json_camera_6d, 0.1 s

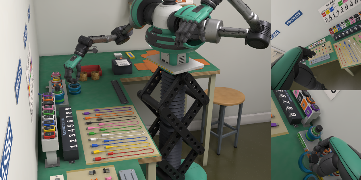R -335 -54 1958, 0 92 40, -70 29 -66, 23, tips 15 28 124, 24 65 125, 6 66 125, -9 40 58, -21 40 52. L 204 -183 1329, 0 92 40, 88 -19 44, 96, tips 15 12 123, 21 -106 124, 4 -106 125, -13 -107 122, -28 -104 102. Base. Camera 1634, 0 -92 -39
{"right": {"position": [-0.335, -0.054, 1.958], "rotation": [0.718, 0.281, -0.637, -0.696, 0.286, -0.658], "gripper": 0.023, "thumb": [0.015, 0.028, 0.124], "index": [0.024, 0.065, 0.125], "middle": [0.006, 0.066, 0.125], "ring": [-0.009, 0.040, 0.058], "little": [-0.021, 0.040, 0.052]}, "left": {"position": [0.204, -0.183, 1.329], "rotation": [-0.477, -0.350, 0.807, 0.879, -0.185, 0.439], "gripper": 0.096, "thumb": [0.015, 0.012, 0.123], "index": [0.021, -0.106, 0.124], "middle": [0.004, -0.106, 0.125], "ring": [-0.013, -0.107, 0.122], "little": [-0.028, -0.104, 0.102]}, "base": [0.000, 0.000, 0.000]}

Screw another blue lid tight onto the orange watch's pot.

{"right": {"position": [-0.343, -0.071, 1.947], "rotation": [0.825, 0.231, -0.515, -0.565, 0.329, -0.757], "gripper": 0.008, "thumb": [0.017, 0.044, 0.120], "index": [0.023, 0.056, 0.122], "middle": [0.006, 0.059, 0.123], "ring": [-0.010, 0.041, 0.057], "little": [-0.021, 0.041, 0.052]}, "left": {"position": [0.204, -0.183, 1.329], "rotation": [-0.477, -0.349, 0.807, 0.879, -0.185, 0.439], "gripper": 0.096, "thumb": [0.015, 0.012, 0.123], "index": [0.021, -0.106, 0.124], "middle": [0.004, -0.106, 0.125], "ring": [-0.013, -0.107, 0.122], "little": [-0.028, -0.104, 0.102]}, "base": [0.000, 0.000, 0.000]}
